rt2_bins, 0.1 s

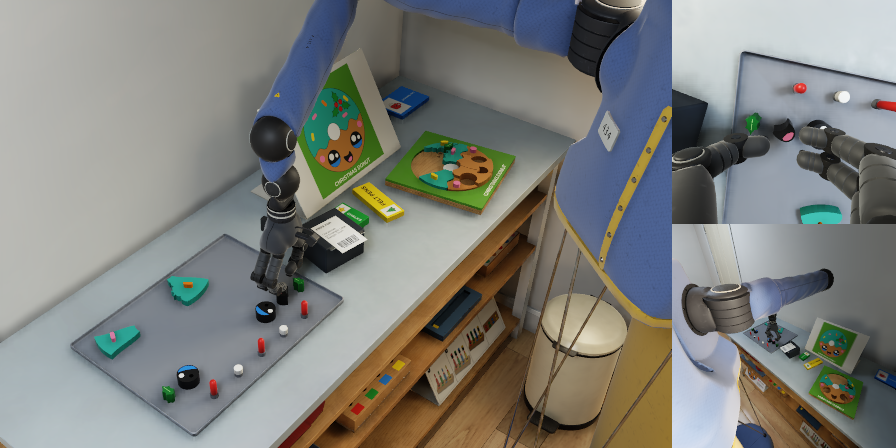R 664 -350 64, 2 3 -100, 69 73 3, 32, tips 0 -28 159, 15 26 160, -15 26 160. Camera 851 949 1276, -18 -76 -63, -98 22 1

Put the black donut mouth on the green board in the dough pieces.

0 128 128 123 128 128 128 202 128 128 128 128 128 128 128 128 128
